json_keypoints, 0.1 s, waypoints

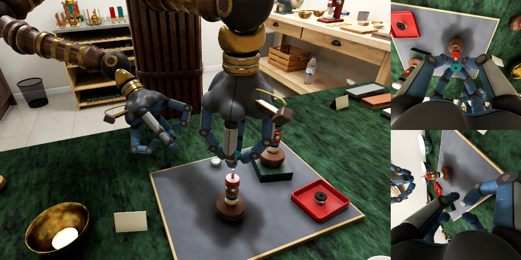R 721 107 123, 53 59 -62, -80 11 -58, 15, tips 0 0 178, 35 0 132, 0 34 132, -34 0 132. L 851 251 200, 0 0 -100, 96 -29 0, 24, tips 0 21 179, 21 0 179, 0 -23 179, -23 0 179. Base. Camera 1256 190 527, -83 -4 -55, -2 100 -3
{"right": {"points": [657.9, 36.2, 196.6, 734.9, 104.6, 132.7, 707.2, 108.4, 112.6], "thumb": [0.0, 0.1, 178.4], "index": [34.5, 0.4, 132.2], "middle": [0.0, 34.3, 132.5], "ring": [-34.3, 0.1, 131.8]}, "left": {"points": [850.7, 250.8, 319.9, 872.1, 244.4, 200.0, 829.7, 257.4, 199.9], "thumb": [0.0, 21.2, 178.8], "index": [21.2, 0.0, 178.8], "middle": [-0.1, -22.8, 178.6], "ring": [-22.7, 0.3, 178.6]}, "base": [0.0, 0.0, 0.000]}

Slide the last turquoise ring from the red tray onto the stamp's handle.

{"right": {"points": [657.1, 36.1, 196.2, 734.8, 104.2, 132.8, 707.3, 108.2, 112.6], "index": [34.6, 0.4, 132.1], "middle": [0.0, 34.4, 132.4], "ring": [-34.4, 0.1, 131.7]}, "left": {"points": [851.1, 251.1, 297.0, 866.0, 246.9, 177.0, 836.9, 255.8, 176.9], "thumb": [0.0, 16.1, 175.8], "index": [12.6, 0.0, 174.2], "middle": [0.0, -14.9, 174.5], "ring": [-15.7, 0.4, 175.2]}, "base": [-0.2, -0.5, 0.000]}
